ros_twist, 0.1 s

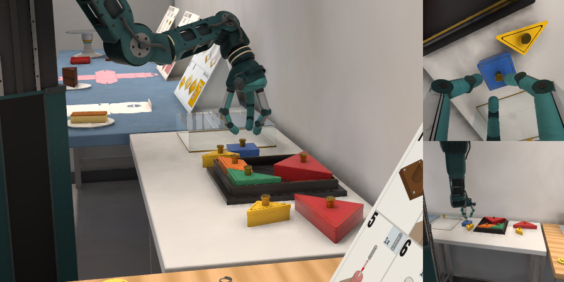R 195 443 78, 0 1 -100, -100 -4 0, 40, tips 0 -28 153, 25 14 152, -25 14 152. Base. Camera 1312 -770 439, -70 68 -23, 70 71 -2

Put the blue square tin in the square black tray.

twist: {linear: {x: -0.016, y: -0.013, z: 0.004}, angular: {x: 0.00, y: 0.00, z: 0.00}}
gripper: {position: 0.040}
thumb: {thumb_x: 0.000, thumb_y: 0.000, thumb_z: 0.000}
index: {index_x: 0.000, index_y: 0.000, index_z: 0.000}
middle: {middle_x: 0.000, middle_y: 0.000, middle_z: 0.000}
cmd_vel: {linear: {x: 0.000, y: 0.000}, angular: {z: 0.00}}
